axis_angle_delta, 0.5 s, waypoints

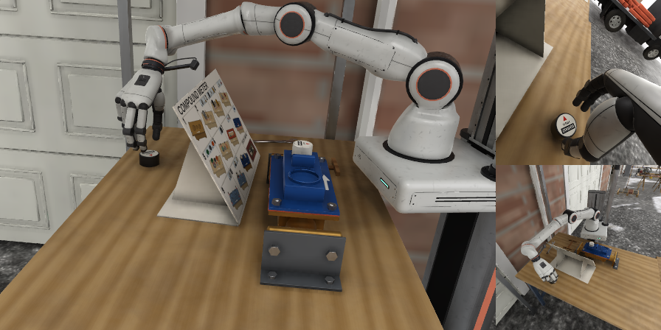R 746 -241 75, 0 0 -100, 42 91 0, 70, tips 21 21 177, 34 112 178, 9 112 178, -14 57 94, -30 55 84. Base. Camera 629 937 516, -14 -91 -40, -99 12 6

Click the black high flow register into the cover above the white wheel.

position: -0.4 0.1 -4.1; rotation: -0.19 -0.36 -0.91 0.1; gripper: 7.0; thumb: 0.0 0.0 0.0; index: 0.0 0.0 0.0; ring: 0.0 0.0 0.0; little: 0.0 0.0 0.0
base: 0.0 0.0 0.0
